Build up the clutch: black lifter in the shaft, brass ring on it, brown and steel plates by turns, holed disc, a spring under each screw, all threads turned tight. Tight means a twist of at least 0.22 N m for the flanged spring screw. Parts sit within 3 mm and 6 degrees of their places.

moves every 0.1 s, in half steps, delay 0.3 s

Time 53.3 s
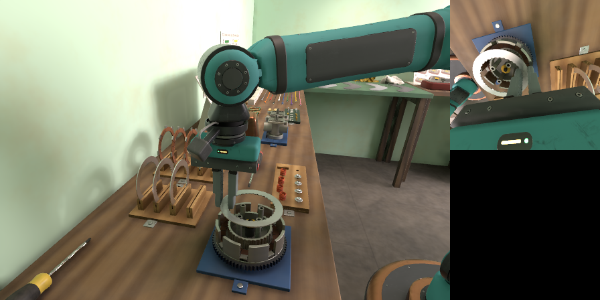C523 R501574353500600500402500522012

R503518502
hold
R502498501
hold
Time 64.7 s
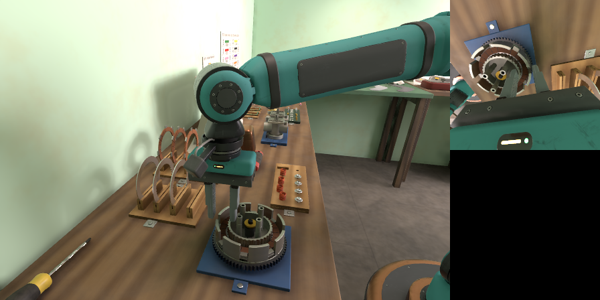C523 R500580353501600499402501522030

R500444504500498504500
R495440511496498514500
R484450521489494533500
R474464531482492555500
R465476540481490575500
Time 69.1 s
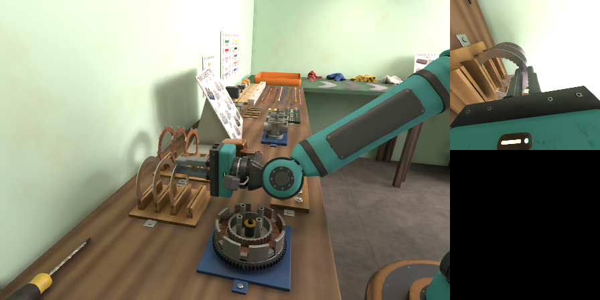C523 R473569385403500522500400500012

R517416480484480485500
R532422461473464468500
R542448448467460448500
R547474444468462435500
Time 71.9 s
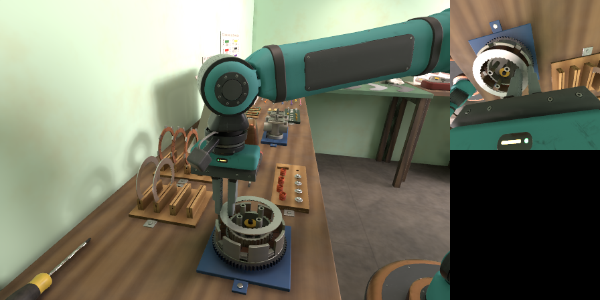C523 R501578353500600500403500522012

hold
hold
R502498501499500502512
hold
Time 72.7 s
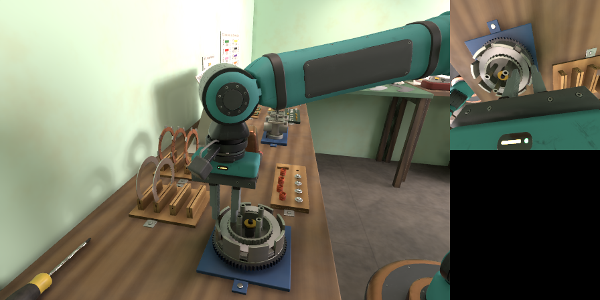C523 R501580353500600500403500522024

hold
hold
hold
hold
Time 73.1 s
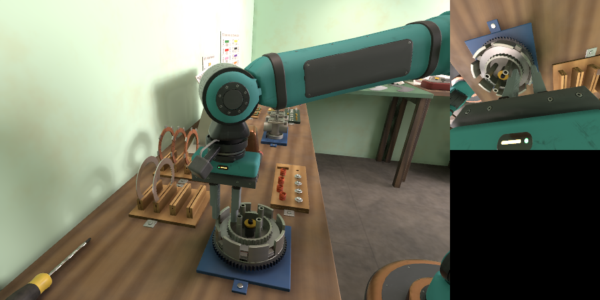C523 R501580353500600500403500522024

R502480501
R502462501500500500512
R500444507501498503500
R498440518500494507500
R490450541500476519500
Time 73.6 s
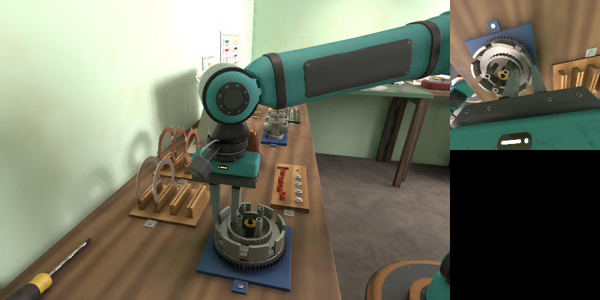C523 R501580353500600500403500522024

R484466563501456529500
R480482573506438539500
R480490570512428545500
R480494565518422547500
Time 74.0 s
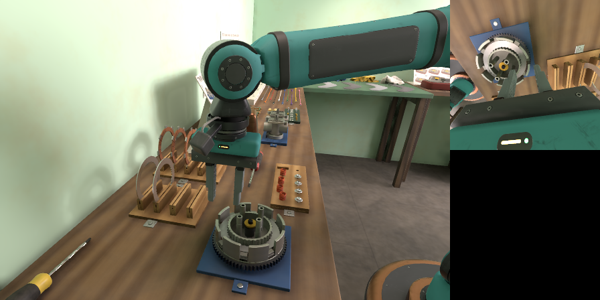C523 R500571355496600500402496518036

R481494564525422547500
R481496564533424545500
R482496562539426546500
R483496565545428545500
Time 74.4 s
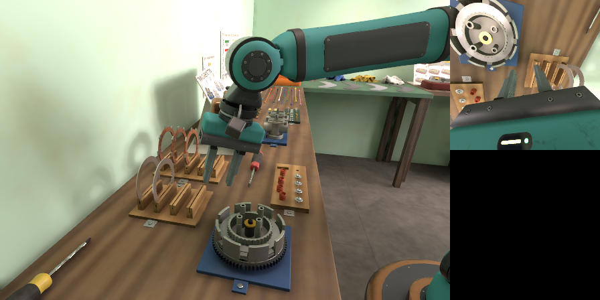C523 R496569367472596498407472477036

R483496565550430544500
R484494566556436542500
R483494565561440541500
R484494566565444539500
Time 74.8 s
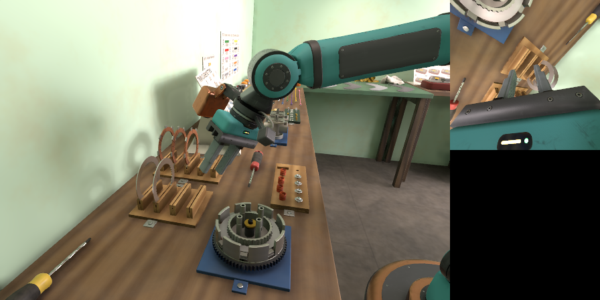C523 R492568378448585499437461433036

R485494564569446537500
R487494562573450534500
R487494562576456534500
R488494556572462529500
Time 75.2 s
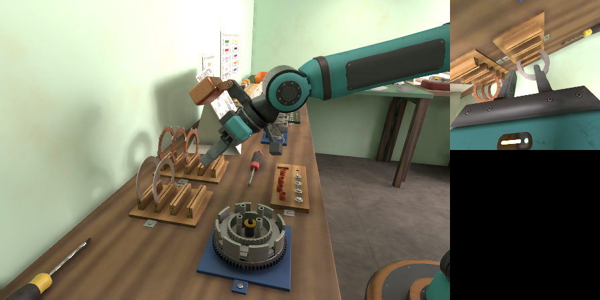C523 R489568389428570503477480405036

R490494550567470526500
R491492549566474523500
R490492553573476523500
R490492557579476524500
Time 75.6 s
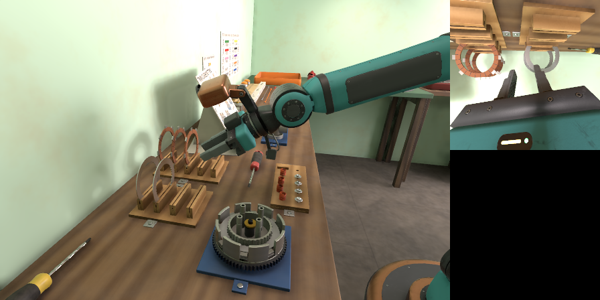C523 R486567400414551508505522403036

R490492560582482524500
R490492560582486521500
R491492558584490520500
R489492562587494519500
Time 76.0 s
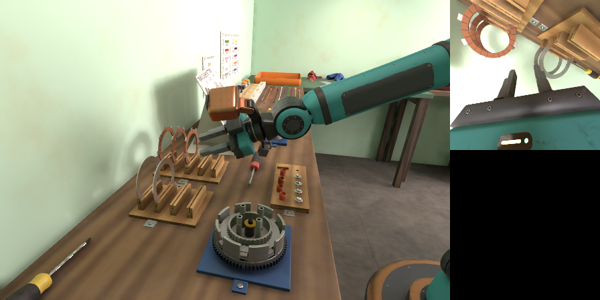C523 R484566409407534511513562423036

R491492567584500517500
R489494574574504514500
R491496567551506509500
R495498553527506505500
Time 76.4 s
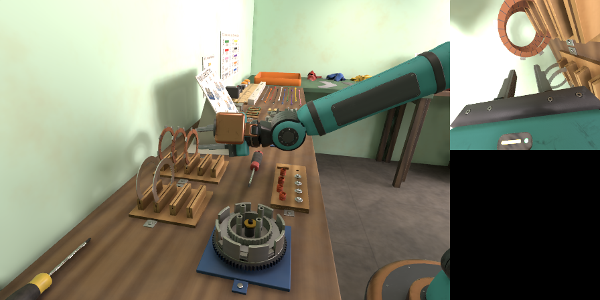C523 R482565419402514516508593464036

R498496529510504504500
hold
hold
hold
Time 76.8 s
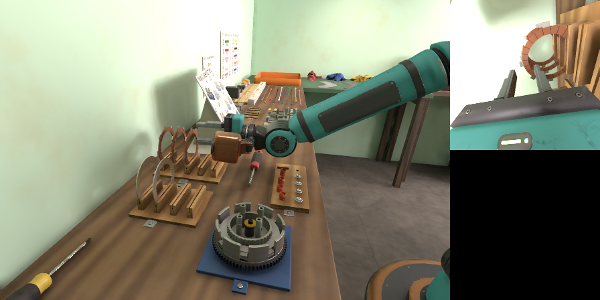C523 R480565431402501522501600499036

hold
R502498501
hold
R494498501
R487498501
R479500503
R478500505
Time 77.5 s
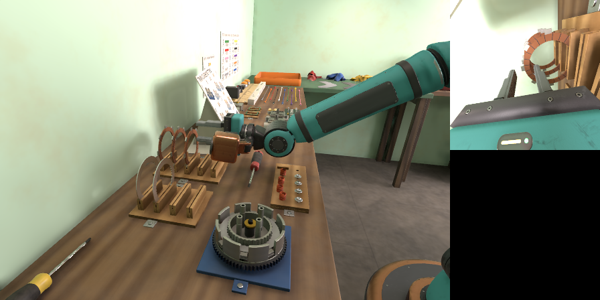C523 R479565433403500523500600500036

R480500506
R482498505
hold
hold
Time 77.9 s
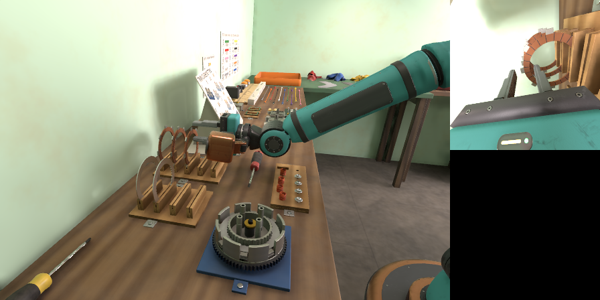C523 R476565433403500523500600500036

hold
R503496499500500500464
hold
hold
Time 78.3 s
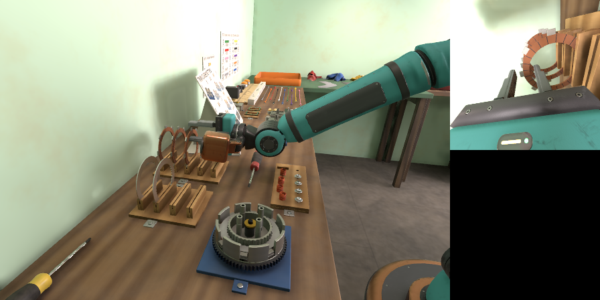C523 R474565434403500523500600500036

hold
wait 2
R502480501
R503460499
R504438493
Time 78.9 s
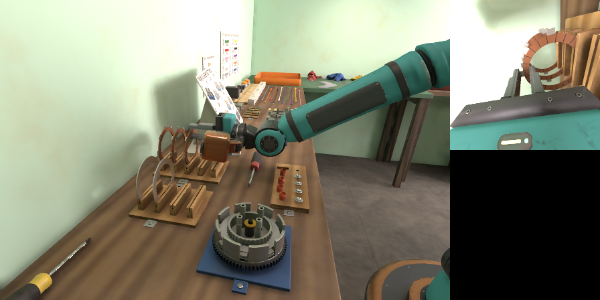C523 R474565434403500523500600500019

R510432480498498499500
R520444453495496490500
R528464426488492478500
R532484397479490458500
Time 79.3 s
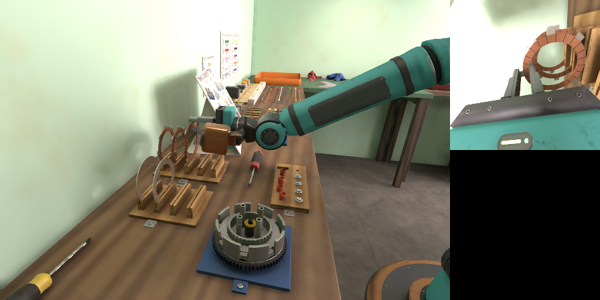C523 R474558433403500523500600500019

R532498383473490442500
R531508373468490430500
R534514368470490424500
R534520363473492419500
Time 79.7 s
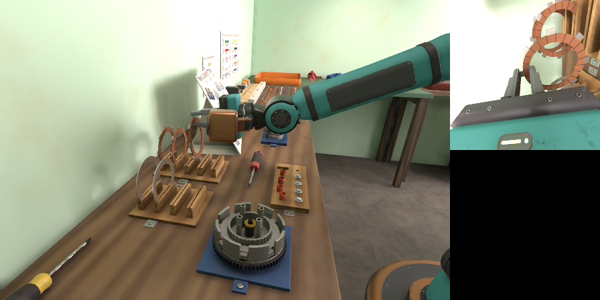C523 R478553420403517518516598492019

R538524361477494417500
R541530360479496413500
R543534361483498411500
R547536362489498408500
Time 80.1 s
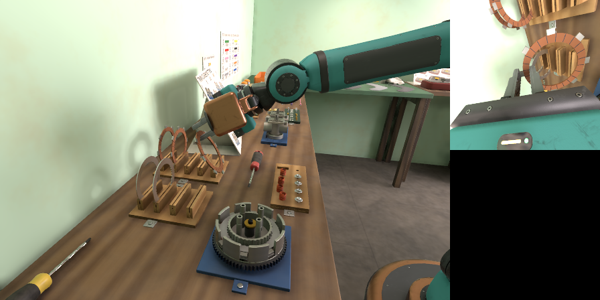C523 R484556398420560506558579478019

R550540364495498407500
R552544369500496417500
R548546383502494433500
R537544419503494457500
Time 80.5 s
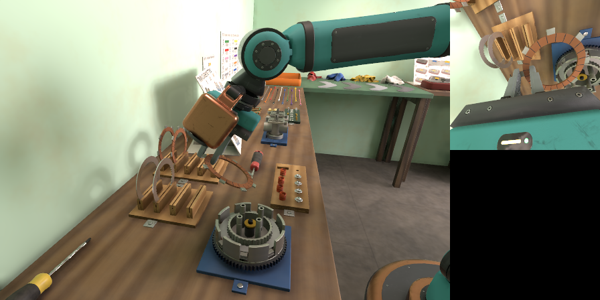C523 R492562373462592499589537474019

R523538456501496477500
R510524485
R503510495499500497500
R500502500
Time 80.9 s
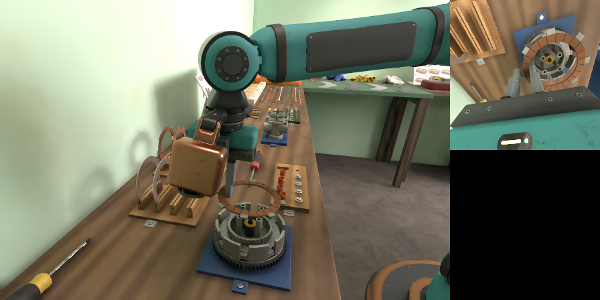C523 R499570355498600500597502478019

hold
hold
R502504501
R502512501
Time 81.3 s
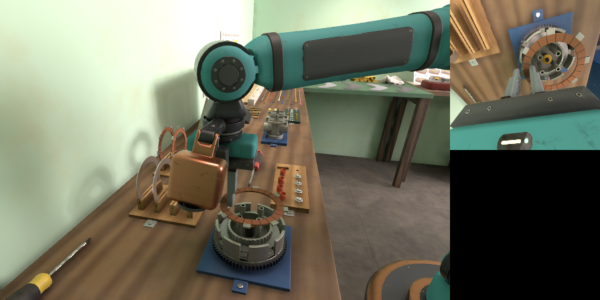C523 R500572353500600500598500478019

R502524501500502500500
R502532501499502497500
R502534501
R502530501
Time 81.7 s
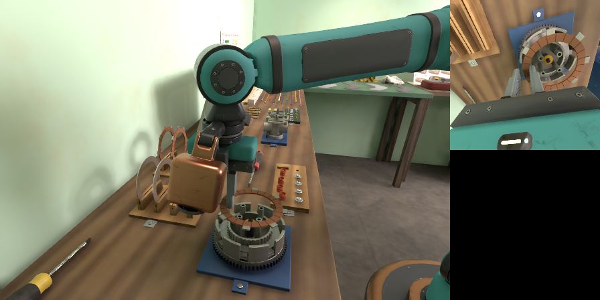C523 R499574353500600500598500478019

R503518502
hold
hold
hold
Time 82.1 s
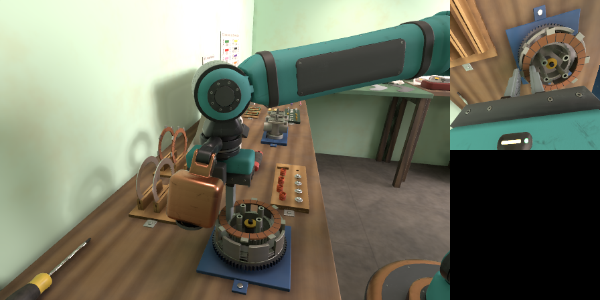C523 R499580353502600500597498477019

R502498501500502500511
hold
hold
hold
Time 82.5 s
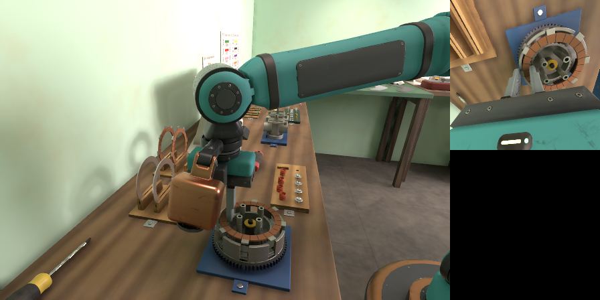C523 R499580353502600500597498477020

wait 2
R503478499
R502460501
R500442504498504506500
R494440510495512511500
R482452517488532523500
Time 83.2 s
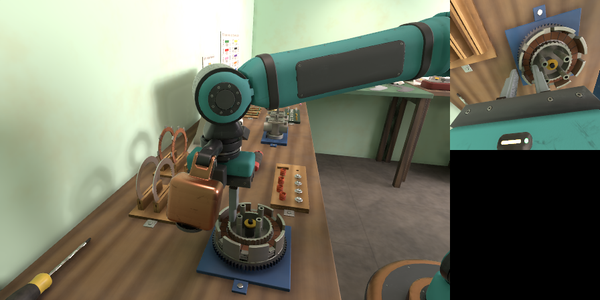C523 R499580353502600500597498476030

R472468525481552533500
R467482529474568541500
R468486527468576544500
R468490527463578543500
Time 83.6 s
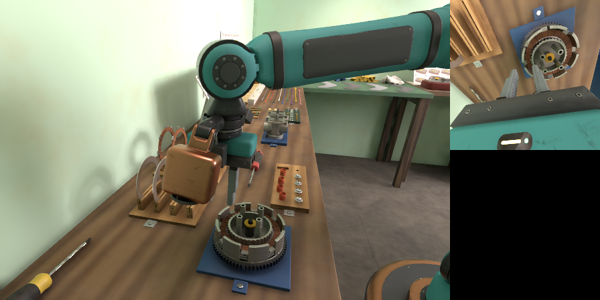C523 R498571354496600497595503469030

R468490527459578543500
R468490527455576540500
R469490530451576540500
R471490531448574538500
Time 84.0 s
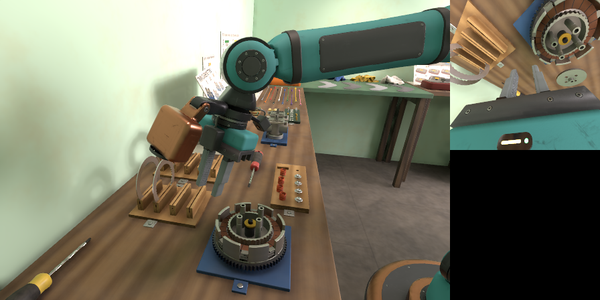C523 R492569359469594488571515431030

R471490531443572537500
R472490532442570536500
R471490534439568537500
R473490535437564536500
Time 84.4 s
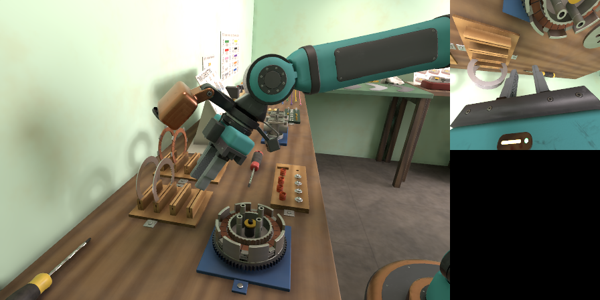C523 R486567364442579484529502404030

R473490535434562537500
R475492536433558538500
R475492536432556540500
R479492534433548538500
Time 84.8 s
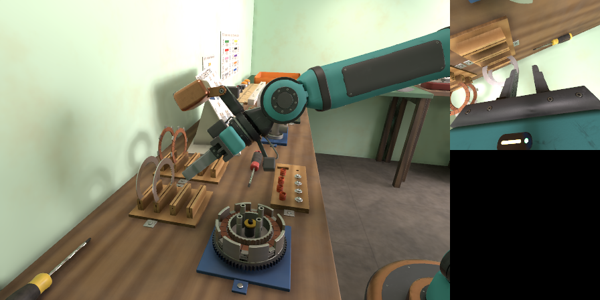C523 R481566370420559487492468406030

R480492532437542536500
R481494530438538539500
R479496534434540541500
R479500537432538544500
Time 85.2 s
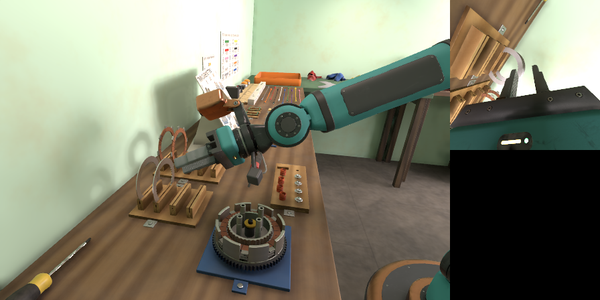C523 R476565376407535497475430433030

R479504537434534544500
R484512533448528538500
R488520526465520525500
R495520516480512513500
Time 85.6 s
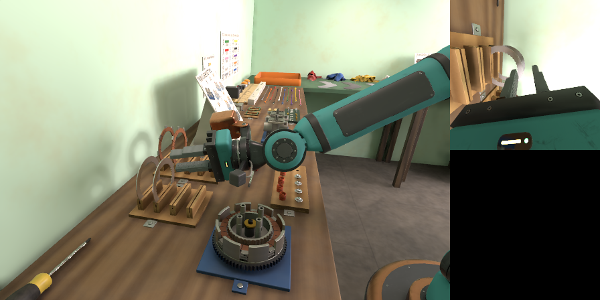C523 R472565381401514510484405472030

R499510509
R501502503
hold
hold
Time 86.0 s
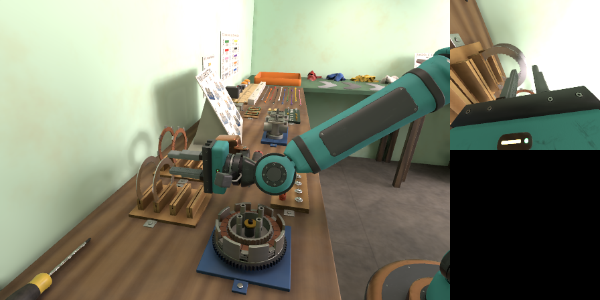C523 R469568386402501522499400499030

R494498501502500501500
R489498502501500503500
R481498504
R480496506501500503500
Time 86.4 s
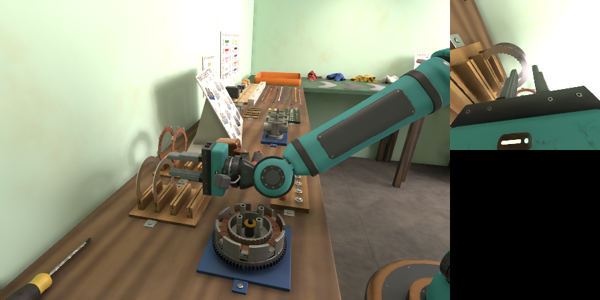C523 R469569386403500523500400500030

R480496506
R484496506
R491496504
hold
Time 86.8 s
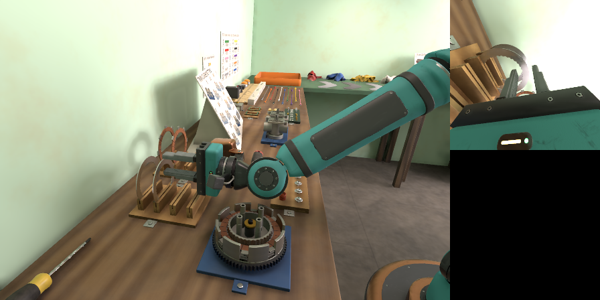C523 R465569387403499523501400500030

R502496501
R502498501500500500470
hold
hold
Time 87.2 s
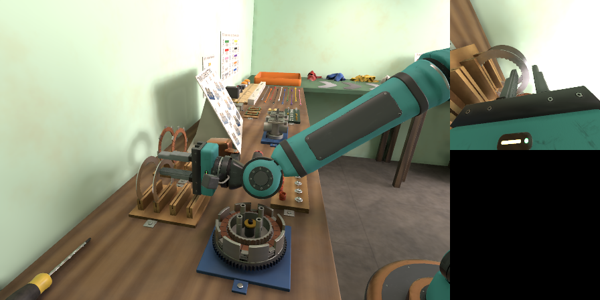C523 R463569387403499523501400499030

hold
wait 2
R503478502
R503458502
R507430500499498502500
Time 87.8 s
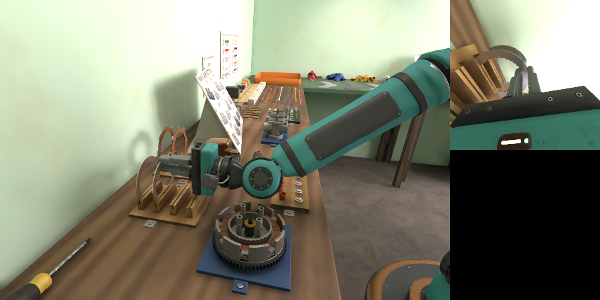C523 R463569387403499523501400499012

R510416495496494500500
R524412477485480486500
R540420459474466470500
R554448449469462455500
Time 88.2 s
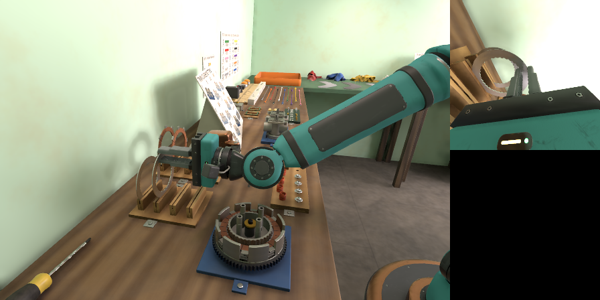C523 R463562387402499522501400500012

R555476450471468444500
R554498449476472437500
R551506449480478435500
R550510451484484435500
